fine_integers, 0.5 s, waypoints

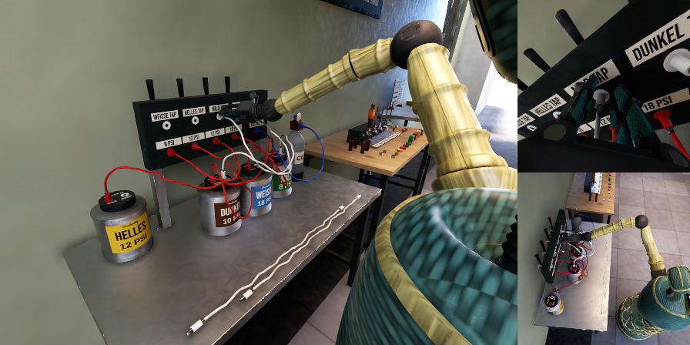R 1003 -306 443, 95 29 -15, 7 -63 -77, 32. Base. Camera 81 315 638, 69 -61 -39, -66 -75 0
100350,-30649,44316,-18621,5725,-13932,3153,0,0,0

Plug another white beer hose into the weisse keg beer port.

82207,-35470,49284,-18621,5721,-13931,3155,-1,0,-1
